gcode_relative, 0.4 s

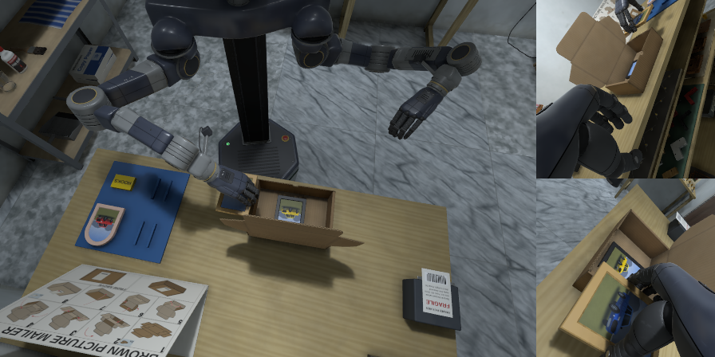R 498 -64 917, 8 -2 -100, 27 96 0, 96, tips 16 -10 124, 21 104 125, 4 101 125, -13 101 122, -27 93 108. L 359 463 961, 27 -14 -95, -45 86 -25, 36, tips 15 -21 124, 21 -72 126, 4 -72 125, -13 -73 121, -27 -75 109. Base. Camera 782 19 1668, -39 2 -92, 10 99 -2

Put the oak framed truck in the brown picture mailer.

T1 G91 G1 X33.0 Y89.6 Z8.6 A-0.6 B0.0 C0.5 S82.8
T1 M100 (thumb) -1.9 0.4 0.2
T2 G91 G1 X-0.1 Y0.3 Z-0.1 A0.0 B0.0 C0.0 S36.4
